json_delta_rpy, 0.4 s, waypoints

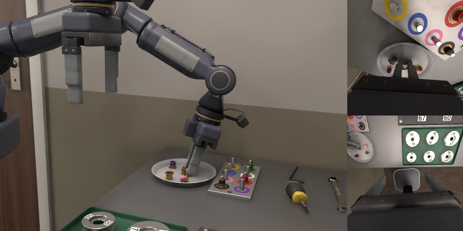R 482 -5 237, 0 0 -100, 0 -100 0, 110. L 594 252 19, -26 -12 -96, 42 -91 0, 14. Camera 761 -518 327, -26 94 -22, 96 27 3

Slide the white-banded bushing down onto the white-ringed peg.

{"right": {"position": {"x": 0.2, "y": 0.1, "z": -0.1}, "rotation": {"roll": 0.0, "pitch": -0.1, "yaw": 0.0}}, "left": {"position": {"x": 0.9, "y": 0.0, "z": 14.9}, "rotation": {"roll": 0.0, "pitch": -0.2, "yaw": 0.0}, "grip": 0.09}}
